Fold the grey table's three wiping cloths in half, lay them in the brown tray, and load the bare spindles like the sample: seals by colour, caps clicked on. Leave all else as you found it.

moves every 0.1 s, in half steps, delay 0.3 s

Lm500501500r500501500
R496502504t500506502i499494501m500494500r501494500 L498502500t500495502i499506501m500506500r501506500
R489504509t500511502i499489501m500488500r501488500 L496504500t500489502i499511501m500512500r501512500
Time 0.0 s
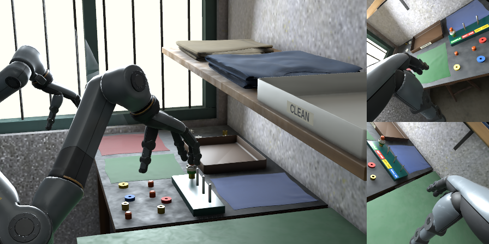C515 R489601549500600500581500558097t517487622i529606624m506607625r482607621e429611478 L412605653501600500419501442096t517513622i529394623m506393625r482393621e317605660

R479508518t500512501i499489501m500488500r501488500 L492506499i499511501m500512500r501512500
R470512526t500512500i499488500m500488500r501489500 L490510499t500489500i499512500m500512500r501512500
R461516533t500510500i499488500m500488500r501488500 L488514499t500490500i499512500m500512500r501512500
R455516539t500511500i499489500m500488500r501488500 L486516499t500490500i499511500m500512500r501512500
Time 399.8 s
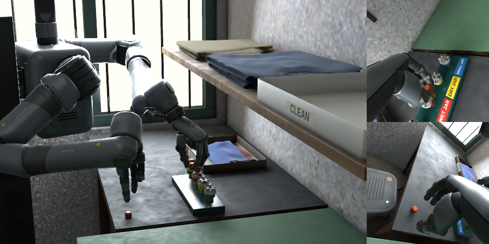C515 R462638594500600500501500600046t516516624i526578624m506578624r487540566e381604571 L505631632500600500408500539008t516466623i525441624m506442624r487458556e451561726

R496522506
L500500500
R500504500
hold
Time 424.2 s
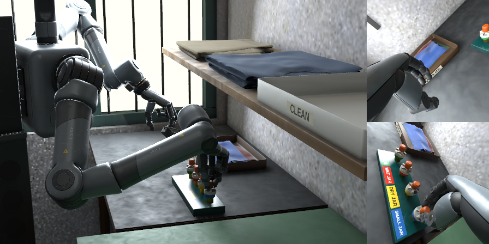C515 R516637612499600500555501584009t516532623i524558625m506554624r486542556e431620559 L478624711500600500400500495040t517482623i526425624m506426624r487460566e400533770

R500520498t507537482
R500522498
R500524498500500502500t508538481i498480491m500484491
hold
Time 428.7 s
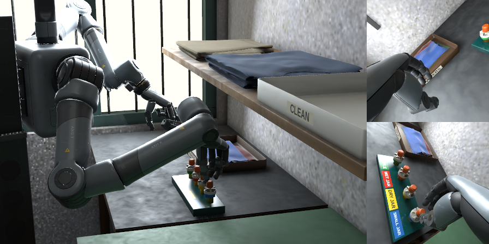C515 R516632611499600500554500584015t517531623i525562625m506561625r487540567e433619558 L478624711500600500400500495040t517482623i526425624m506426624r487460566e400533770

Rt500504500i500495500m500494500
Rt500504500i500495500
Rt500504500i500495500
Rt500504500
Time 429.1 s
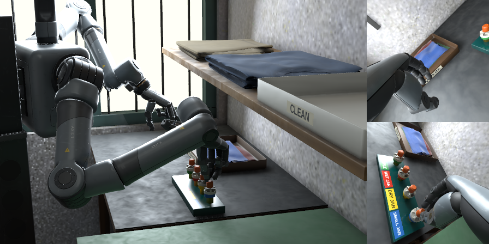C515 R516632611499600500554500584005t517535623i524557625m506555625r487540567e433619558 L478624711500600500400500495040t517482623i526425624m506426624r487460566e400533770

Rt500504500
Rt500501499i500498499m500499499
Rt501511496i499493497m500494497r500500498
Rt503522491i499488495m500489494r500500497
Rt501514495i499493497m500494497
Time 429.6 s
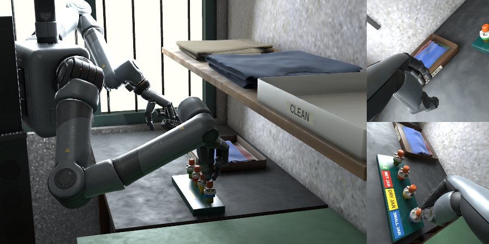C515 R516632611499600500554500584000t517539624i524552625m506551625r487540567e433619558 L478624711500600500400500495040t517482623i526425624m506426624r487460566e400533770

Rt501504499i500497499m500499500r500500497
R500502500t500500499i500498500m500502501r500500497
R500506500i500498499r500500497
R500512500t500501499i500498499r500501498
R500514500
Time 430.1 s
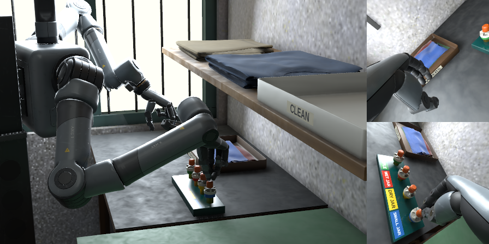C515 R516632611499600500554500584000t517542623i524552625m506548623r487540564e433619558 L478624711500600500400500495040t517482623i526425624m506426624r487460566e400533770

R498516500i500497500m500498500
R498518498t500504499i500496499
R498522498t501506499i500495499m500498500r500500501
R498526498r500500502
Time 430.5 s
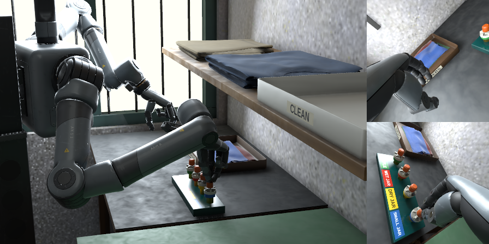C515 R516634612499600500554500584000t517540622i524552625m506549624r487541561e432619559 L478624711500600500400500494040t517482623i526425624m506426624r487460566e400533770

R498528498
Rr500500502
R498528498
Rt501508498i500496498m500499499
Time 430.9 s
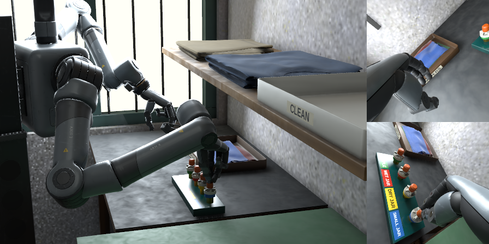C515 R516634612500600500554499584000t517540623i524550625m506548624r487541561e432619559 L478624711500600499400500494040t517482623i526425624m506426624r487460566e400533770

R496530496t501506498m500498499
hold
hold
hold
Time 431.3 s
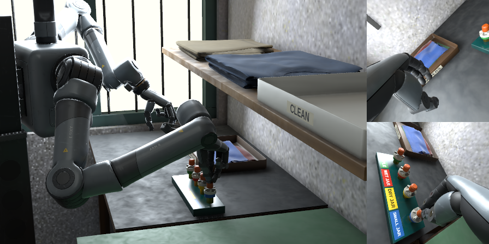C515 R516634612501600500554499584000t517541623i524551625m506549623r487541563e432619559 L478624711500600499400500495040t517482623i526425624m506426624r487460566e400533770

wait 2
R500506498500500502500
R498506498498500504500
R498500498t501505499
R496490498
R498490498500502502500
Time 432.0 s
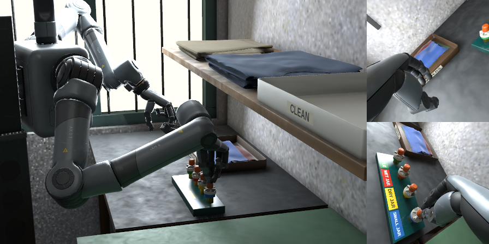C515 R516634612500600500554499584000t517541623i524552625m506548624r487541563e432619559 L478624711500600499400500494040t517482623i526425624m506426624r487460566e400533770

Ri500496498m500499499
R500500500t501507498
Rt501508497i500495498
hold
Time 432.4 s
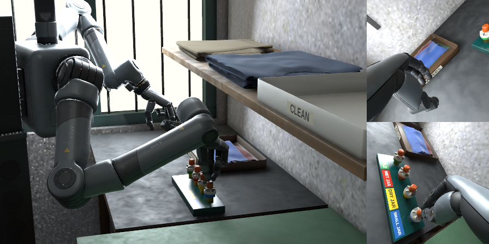C515 R516633611499600500555501584000t517541623i524551625m506548624r487541563e432619558 L478624711500600500400500494040t517482623i526425624m506426624r487460566e400533770

Rt501502499i500500499m500503500
Rt500491501i501510501m500512501r500499502
Rt500484501i501513500m500518501r500499503
Rt500484501i501515500m500516501r500499503
Rr500500502
hold
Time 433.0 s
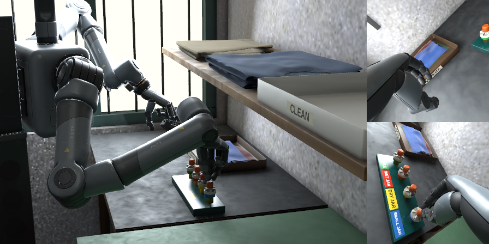C515 R516632611499600500555501583002t517538623i524557625m506556624r487541564e432619558 L478624711500600500400500495040t517482623i526425624m506426624r487460566e400533770

hold
hold
hold
hold
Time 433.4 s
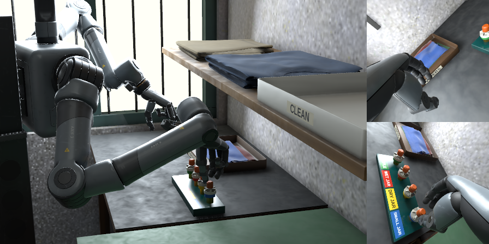C515 R516632611499600500555501583027t517525624i526569625m506569625r487540567e432619558 L478624711500600500400500495040t517482623i526425624m506426624r487460566e400533770

hold
R500504500
R502510500
R502512502
R500512502500498500500
R500512500
R500510500
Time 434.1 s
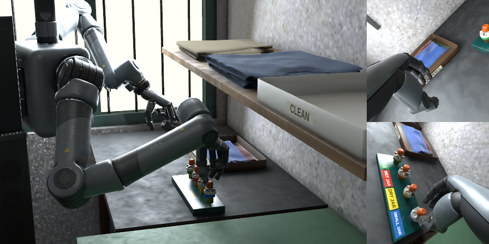C515 R516633611499600500555501583028t517525624i526569625m506569625r487540567e432619558 L478624711500600500400500495040t517482623i526425624m506426624r487460566e400533770

R500510500
R500510500
R500508500
hold
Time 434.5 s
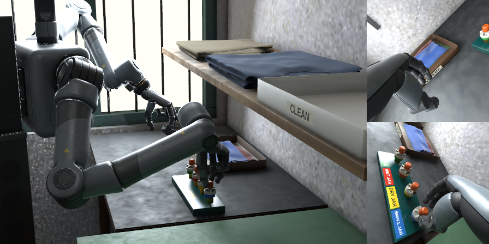C515 R516636612499600500554501584028t517525624i526569625m506569625r487540567e431619559 L478624711500600500400500495040t517482623i526425624m506426624r487460566e400533770

hold
hold
Rt500505500i500495500m500495500
hold
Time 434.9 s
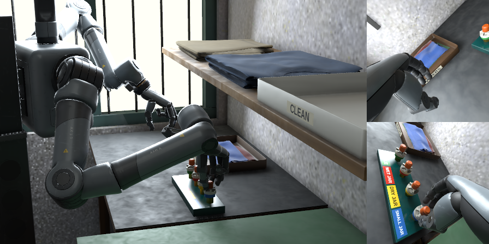C515 R516637612499600500554501584028t517525624i526569625m506569625r487540567e431620559 L478624711500600500400500495040t517482623i526425624m506426624r487460566e400533770

Rt500505500m500494500
Rt500504500i500495500m500494500
Rt500504500i500495500m500494500
Rt500499500i500495500m500494500
Rt500499500i500495500m500494500
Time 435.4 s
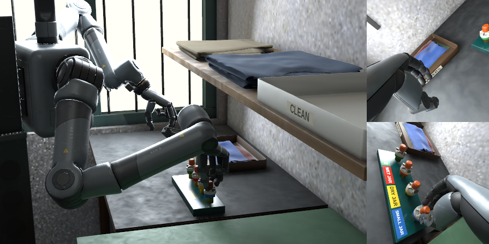C515 R516637612499600500554501584018t517530624i525564625m506563625r487540567e431620559 L478624711500600500400500495040t517482623i526425624m506426624r487460566e400533770

Ri500499500m500497500
R500500500t500508498i500497499m500497498r500500499
Rt501514497i500495498m500496497r500500497
hold
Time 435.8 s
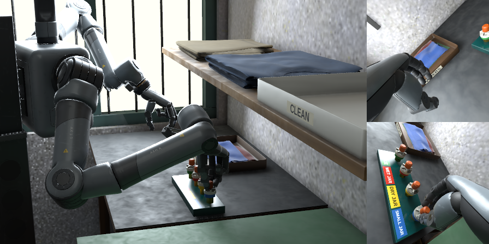C515 R516637612499600500554501584013t517529624i525560625m506557626r487540567e431620559 L478624711500600499400500494040t517482623i526425624m506426624r487460566e400533770

Ri500494498m500495498r500500497
Rr500500497
Rr500500497
Rt501512496m500494497r500500497
Ri499493498r500500497
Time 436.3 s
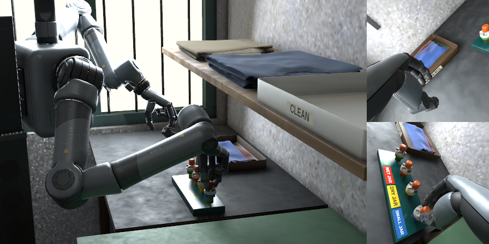C515 R516637612499600500554501584010t517532624i525559625m506557625r487540564e431620559 L478624711500600500400500495040t517482623i526425624m506426624r487460566e400533770

Rt501513496
Rr500501497
Rt502513496
R500498500t502514496
R500496500i499493497r500501499
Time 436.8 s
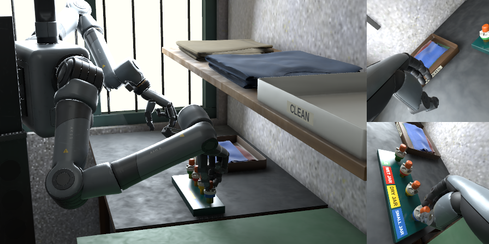C515 R516638612499600500554501584010t517532623i525559625m506556624r487540559e431620559 L478624711500600500400500495040t517482623i526425624m506426624r487460566e400533770

R500494500i499492497m500494497
Rt502515496r500501499
Rt502516495m500493497
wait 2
R500500500
hold
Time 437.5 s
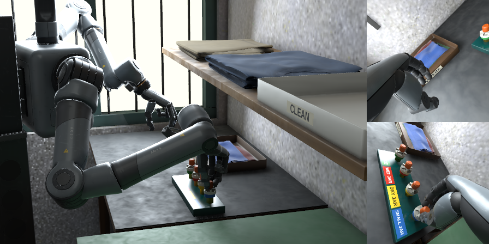C515 R516637612499600500554501584010t517532624i525559625m506556625r486542556e431620559 L478624711500600500400500495040t517482623i526425624m506426624r487460566e400533770

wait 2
Rt501510497i500495498m500496498
Rt500502500i500499500m500499500
Rt500499500i500501500m500501500
Rt500499500i500501500m500501500
Rt500498500i500502500m500502500
Rt500498500i500503500m500503500
Rt500493500i501507500m500511500r500499503
Rt500489500i501512500m500515500r500498506
Ri501511500m500514500r500497507
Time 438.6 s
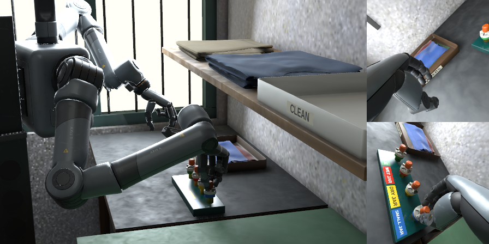C515 R516637612499600500554501584015t517530624i525562625m506558625r486542556e431620559 L478624711500600500400500494040t517482623i526425624m506426624r487460566e400533770

Rr500499506
Rr500500505
hold
hold
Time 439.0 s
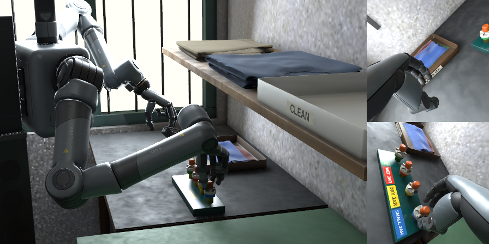C515 R516637612499600500554501584039t517519624i526574625m506574625r487540563e431620559 L478624711500600500400500495040t517482623i526425624m506426624r487460566e400533770

hold
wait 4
R500482502
R500466502
R500462500
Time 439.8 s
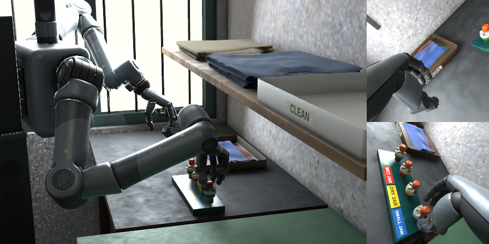C515 R516637612499600500554501584041t517518624i526575625m506575625r487540566e431620559 L478624711500600500400500495040t517482623i526425624m506426624r487460566e400533770

R500466500
R500478500
R500492500
hold
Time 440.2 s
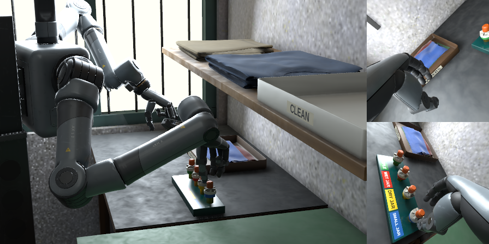C515 R516630612499600500554501584041t517518624i526575625m506575625r487540566e434618557 L478624711500600500400500495040t517482623i526425624m506426624r487460566e400533770

hold
R494498494t500496500i500504500m500504500 Lt500506500i501494500m500493500
R487496485502498498500t500490500i501510500m500510500 Lt500512500i501488500m500488500
R478496476502496498500t500485500i501515500m500514500 Lt500516500i502484500m500483500
R470496468500496500500t500482500i502517500m500517500 Lt500518500i502482500m500482500
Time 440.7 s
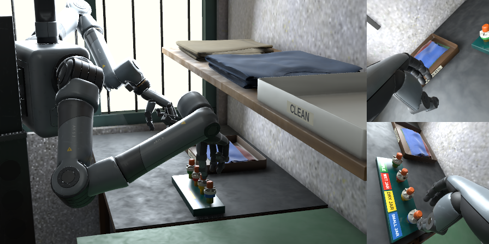C515 R516629611499600500554501584042t517518624i526576625m506576625r487540566e434618557 L478624711500600500400500494042t517482623i526424624m506424624r487460566e400533770

R465492461500496500500t500482499i502517499m500518499 Lt500518499i501485500m500482500
R461490457500494500500t500483498i501514499m500518499 Lt500516498i501488499m500484500
R459492455500494500500 Lm500490500
R460492453498494500500i501506499 Lt500505499i501494499
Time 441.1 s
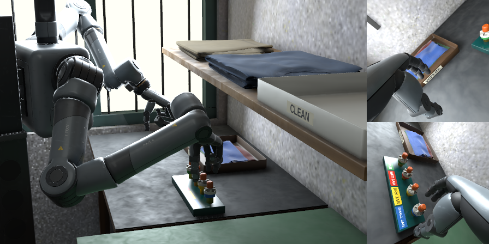C515 R510628605500600501552499585081t516498624i528595625m506595625r487540566e426617556 L478624711500600500400500495084t517503623i528403625m506403625r487460566e400533770

R462488451498494500500
R466486451500494500500
R468486449500496500500
R470484448500496502500
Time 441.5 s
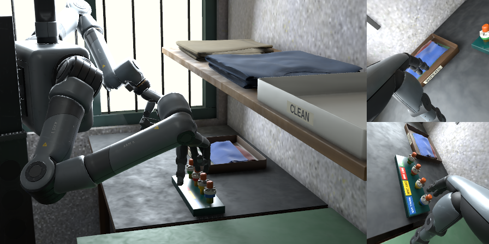C515 R502626596501600500548499588097t516488622i529605624m506607624r487540566e418615556 L478624711500600499400500495096t517513622i529394623m506393625r487460566e400533770

R470484448500494502500
R470484450500494502500e480488498
R470484450498494502500e480490498
R470482450498494500500
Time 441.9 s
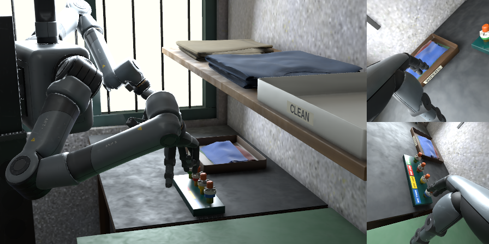C515 R496623585501600501545499589097t516488622i529606623m506607624r487540566e410612556 L478624711500600499400500495096t517513622i529393623m506393625r487460566e400533770

R473484454500494500500
R477488460
R482492469500498502500
R488494479498498502500
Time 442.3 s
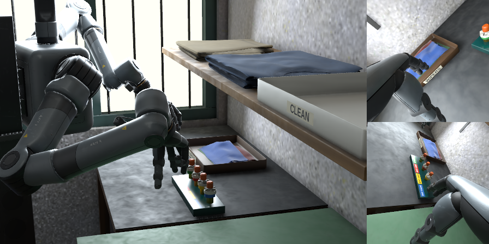C515 R488619573501600501540499591097t516488622i529606623m506607624r487540566e405608555 L478624711500600499400500495096t517513622i529393623m506393625r487460566e400533770

R495496490498498500500
R498498498
hold
hold
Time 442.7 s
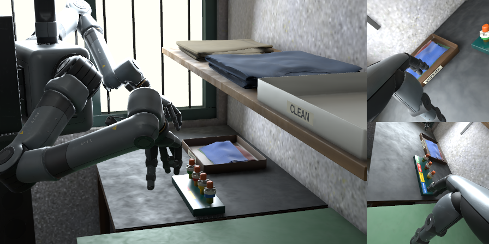C515 R486617568500600500539499592097t516488622i529606623m506607624r487540566e403607555 L478624711500600500400500495096t517513622i529393623m506393625r487460566e400533770

hold
hold
hold
hold
